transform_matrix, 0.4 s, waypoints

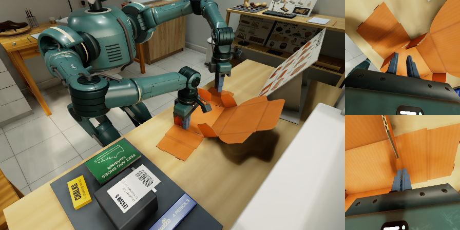R 464 -102 823, -1 0 -100, -10 -100 0, 2. L 520 105 894, 6 -4 -100, 57 -82 7, 22. Base. Camera 678 -609 1339, -36 67 -64, 89 46 -1
right matrix: 0.995 -0.096 -0.015 0.464 -0.096 -0.995 0.000 -0.102 -0.015 0.002 -1.000 0.823; gripper: 0.002
left matrix: 0.820 0.570 0.058 0.520 0.572 -0.819 -0.044 0.105 0.023 0.069 -0.997 0.894; gripper: 0.022
base: 0.000 0.000 0.000

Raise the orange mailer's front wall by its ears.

right matrix: 0.995 -0.096 -0.005 0.463 -0.096 -0.995 -0.005 -0.102 -0.004 0.005 -1.000 0.816; gripper: 0.000
left matrix: 0.287 0.950 0.122 0.558 0.958 -0.285 -0.036 0.101 0.001 0.127 -0.992 0.902
